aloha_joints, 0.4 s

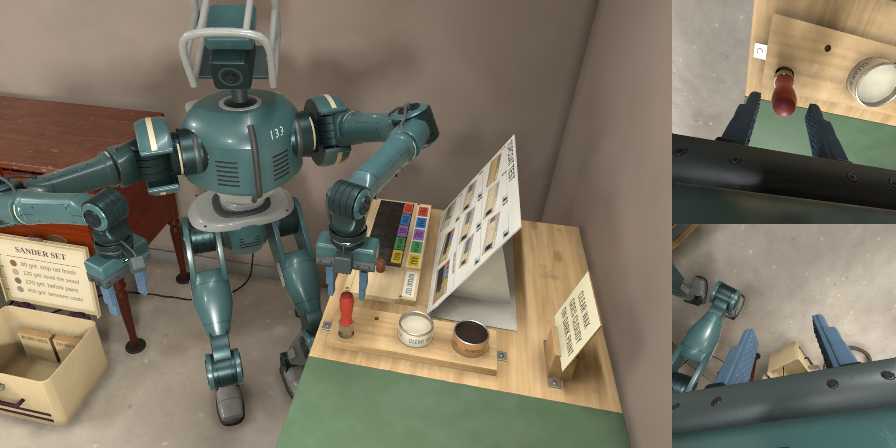R joints 88 73 -74 120 -84 103 9, 369 -322 113, -1 -1 -100, 62 -79 0, 60. L joints 113 19 -109 77 -66 85 19, 521 82 135, 0 0 -100, 56 83 0, 50. Torso joints 278. Base. Camera 1275 -233 845, -77 30 -56, 36 93 1
[1.975, 0.327, -1.910, 1.346, -1.153, 1.475, 0.337, 0.45, 1.528, 1.281, -1.284, 2.094, -1.458, 1.799, 0.160, 0.55, 0.278, 0.000, 0.000, 0.000]

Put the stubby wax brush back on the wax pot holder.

[2.093, 0.407, -1.901, 1.495, -1.087, 1.516, 0.396, 0.81, 1.531, 1.280, -1.282, 2.093, -1.456, 1.803, 0.160, 0.55, 0.276, 0.000, 0.000, 0.000]
